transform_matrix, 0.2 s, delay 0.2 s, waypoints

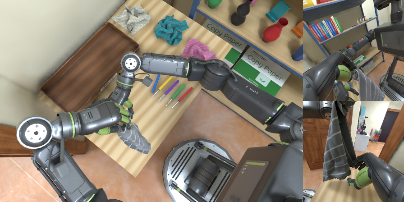R 524 53 165, -47 32 -82, 21 95 25, 40, tips 15 20 124, 21 75 125, 4 76 125, -13 76 122, -27 78 109. L 474 77 361, -40 -20 -89, 32 88 -34, 0, tips 15 -43 123, 20 -55 125, 5 -49 124, -13 -47 122, -28 -50 109. Base. Camera 375 97 933, 14 -21 -97, -81 -59 1
right matrix: -0.859 0.209 -0.468 0.524 0.056 0.946 0.320 0.053 0.509 0.249 -0.824 0.165; gripper: 0.040; thumb: 0.015 0.020 0.124; index: 0.021 0.075 0.125; middle: 0.004 0.076 0.125; ring: -0.013 0.076 0.122; little: -0.027 0.078 0.109
left matrix: -0.858 0.317 -0.405 0.474 0.422 0.884 -0.202 0.077 0.294 -0.344 -0.892 0.361; gripper: 0.000; thumb: 0.015 -0.043 0.123; index: 0.020 -0.055 0.125; middle: 0.005 -0.049 0.124; ring: -0.013 -0.047 0.122; little: -0.028 -0.050 0.109
base: 0.000 0.000 0.000

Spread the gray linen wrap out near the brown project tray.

right matrix: -0.858 0.209 -0.470 0.507 0.055 0.946 0.321 0.054 0.511 0.249 -0.823 0.157; thumb: 0.015 0.019 0.124; index: 0.021 0.074 0.125; middle: 0.004 0.075 0.125; ring: -0.013 0.074 0.122; little: -0.027 0.077 0.109
left matrix: -0.858 0.317 -0.405 0.474 0.422 0.884 -0.201 0.077 0.294 -0.343 -0.892 0.361; gripper: 0.001; thumb: 0.016 -0.054 0.120; index: 0.020 -0.048 0.123; middle: 0.004 -0.047 0.123; ring: -0.013 -0.048 0.122; little: -0.027 -0.050 0.109
base: 0.000 -0.001 0.000
